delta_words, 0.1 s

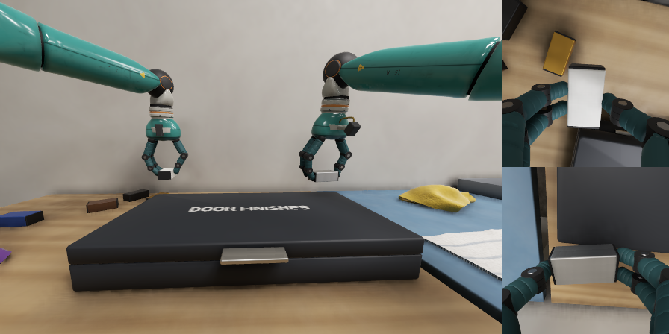R 189 72 433, -4 99 16, -98 0 -21, 64, tips 0 -42 146, 12 39 147, -12 39 147. L -250 75 497, -2 99 11, 98 0 18, 31, tips 0 24 145, 12 -24 146, -12 -24 146. Base. Camera 191, 0 14 99, 100 0 0

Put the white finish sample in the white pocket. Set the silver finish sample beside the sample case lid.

R right 1 near 53 tipnear 1 ccw 8 tipright 1 close 15t500508499i500495500m500495500 L left 33 up 5 near 38 cw 2 close 15t500490497i500508498m500509498 B500500500
